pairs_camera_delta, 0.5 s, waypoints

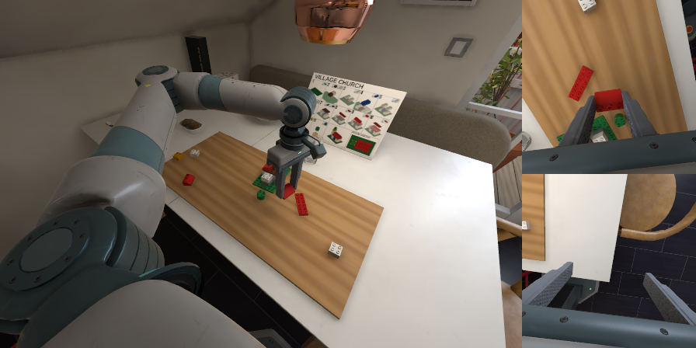R 471 170 175, 0 73 69, 78 43 -45, 128. L 78 46 600, 0 73 68, -78 43 -46, 47. Base. Head 38 43. Camera 576, 0 -73 -69

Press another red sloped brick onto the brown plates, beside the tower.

R: position x=+0 y=+0 z=+0 rotation rx=-0.1 ry=+0.0 rz=+0.0 | L: position x=-16 y=-99 z=+98 rotation rx=+0.3 ry=-11.6 rz=-10.8 grip=-10 | base forward=+0 left=+0 turn_left=+0.0
